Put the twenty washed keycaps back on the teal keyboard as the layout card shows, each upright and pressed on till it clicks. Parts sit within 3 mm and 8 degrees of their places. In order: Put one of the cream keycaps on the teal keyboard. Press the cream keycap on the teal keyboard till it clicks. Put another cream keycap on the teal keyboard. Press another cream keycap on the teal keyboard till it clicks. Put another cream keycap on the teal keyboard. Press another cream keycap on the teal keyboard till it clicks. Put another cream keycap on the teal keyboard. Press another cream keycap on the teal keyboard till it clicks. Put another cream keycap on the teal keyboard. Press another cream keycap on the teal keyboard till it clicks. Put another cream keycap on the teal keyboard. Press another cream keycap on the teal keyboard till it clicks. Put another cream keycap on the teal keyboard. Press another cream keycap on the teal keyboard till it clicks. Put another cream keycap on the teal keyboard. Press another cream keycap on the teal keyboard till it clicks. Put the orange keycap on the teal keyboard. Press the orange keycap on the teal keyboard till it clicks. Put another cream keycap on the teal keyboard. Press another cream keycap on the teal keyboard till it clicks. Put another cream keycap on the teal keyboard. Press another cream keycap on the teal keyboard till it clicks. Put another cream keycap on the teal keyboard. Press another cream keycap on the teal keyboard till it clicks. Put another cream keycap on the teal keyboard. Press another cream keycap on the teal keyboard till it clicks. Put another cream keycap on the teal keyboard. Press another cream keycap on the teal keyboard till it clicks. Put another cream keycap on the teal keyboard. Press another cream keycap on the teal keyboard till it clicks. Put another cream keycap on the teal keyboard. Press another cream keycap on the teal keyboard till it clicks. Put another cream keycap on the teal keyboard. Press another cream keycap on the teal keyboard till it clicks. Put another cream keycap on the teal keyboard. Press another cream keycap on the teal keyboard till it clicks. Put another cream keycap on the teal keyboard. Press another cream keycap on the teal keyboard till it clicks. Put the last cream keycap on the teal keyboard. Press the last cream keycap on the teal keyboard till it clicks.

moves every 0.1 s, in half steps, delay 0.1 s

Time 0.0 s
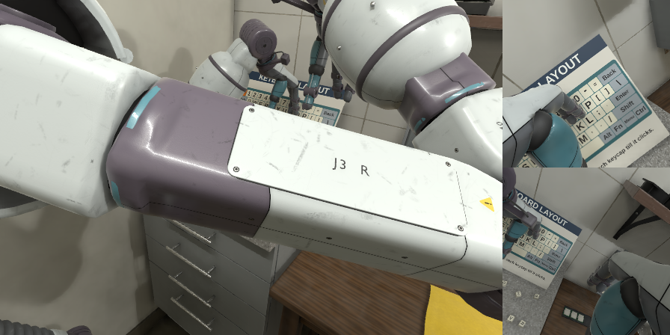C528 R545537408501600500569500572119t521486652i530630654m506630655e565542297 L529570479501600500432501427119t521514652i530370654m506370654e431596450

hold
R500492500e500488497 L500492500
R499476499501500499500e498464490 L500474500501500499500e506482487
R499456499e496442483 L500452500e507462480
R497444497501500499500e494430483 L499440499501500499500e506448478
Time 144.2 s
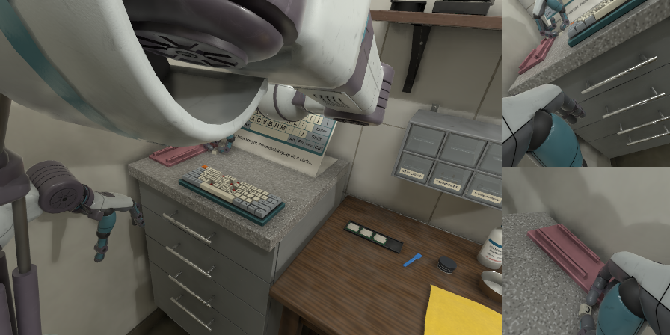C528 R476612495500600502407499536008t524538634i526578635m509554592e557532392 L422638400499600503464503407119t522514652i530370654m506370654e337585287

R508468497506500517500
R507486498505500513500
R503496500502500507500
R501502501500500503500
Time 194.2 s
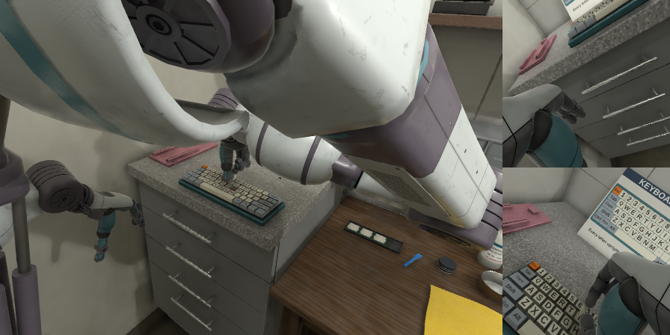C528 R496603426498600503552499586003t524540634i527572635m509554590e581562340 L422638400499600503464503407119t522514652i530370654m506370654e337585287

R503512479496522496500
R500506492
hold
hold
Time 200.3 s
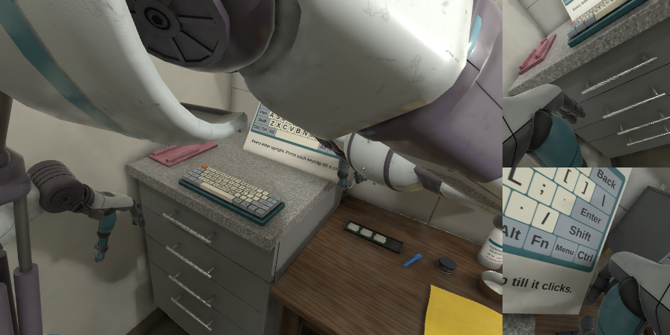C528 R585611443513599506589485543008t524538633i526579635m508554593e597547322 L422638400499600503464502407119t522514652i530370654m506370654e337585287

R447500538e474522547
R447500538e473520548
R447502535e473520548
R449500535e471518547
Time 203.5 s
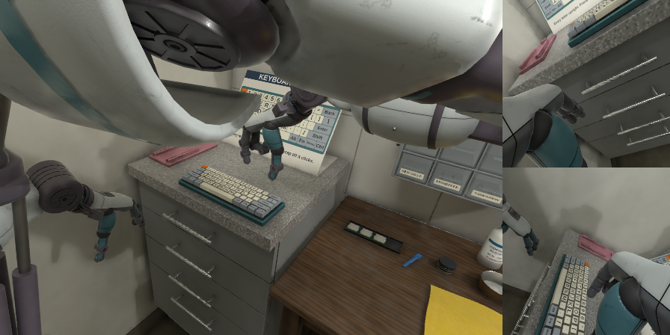C528 R508580406501600502425499566047t523513653i522605655m508554593e610518311 L422638400499600503464503407119t522514652i530370654m506370654e337585287

R478488483496476502500t498498500
hold
hold
R500500500
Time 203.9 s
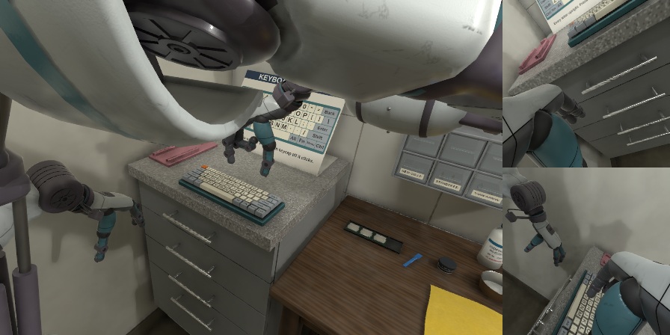C528 R504577403501600500416500554049t522511653i522605655m508554593e610518314 L422638400499600503464503407119t522514652i530370654m506370654e337585287

hold
hold
hold
hold
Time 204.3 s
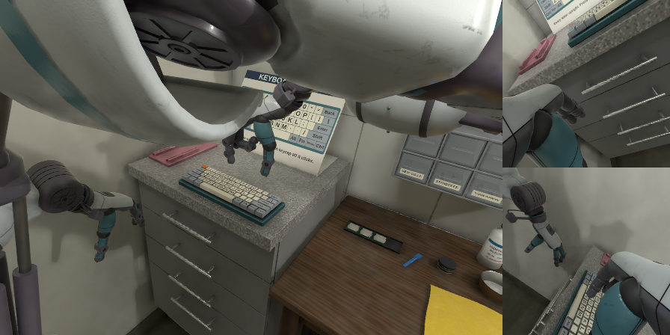C528 R504577403500600500416500554049t522510653i522605655m508554593e610518314 L422638400499600503464503407119t522514652i530370654m506370654e337585287

hold
hold
hold
hold
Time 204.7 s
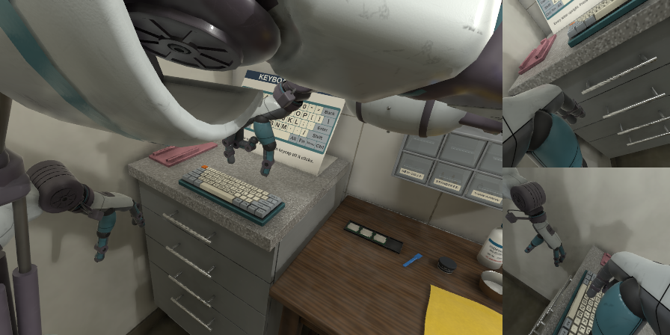C528 R504577403500600500416500554049t522510653i522605655m508554593e610518314 L422638400499600503464503407119t522514652i530370654m506370654e337585287

done
